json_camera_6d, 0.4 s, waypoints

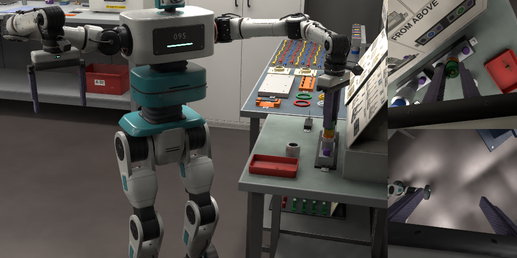R -398 -72 1611, 1 93 37, -89 17 -42, 128. L 445 -21 1767, 1 93 37, -68 27 -68, 29. Base. Camera 771, -1 -93 -37
{"right": {"position": [-0.398, -0.072, 1.611], "rotation": [0.450, 0.327, -0.831, -0.893, 0.172, -0.416], "gripper": 0.128}, "left": {"position": [0.445, -0.021, 1.767], "rotation": [0.732, 0.245, -0.636, -0.681, 0.274, -0.679], "gripper": 0.029}, "base": [0.000, 0.000, 0.000]}

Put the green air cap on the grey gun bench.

{"right": {"position": [-0.398, -0.072, 1.611], "rotation": [0.450, 0.327, -0.831, -0.893, 0.172, -0.416], "gripper": 0.128}, "left": {"position": [0.445, -0.037, 1.760], "rotation": [0.732, 0.245, -0.636, -0.681, 0.274, -0.679], "gripper": 0.000}, "base": [0.000, 0.000, 0.000]}
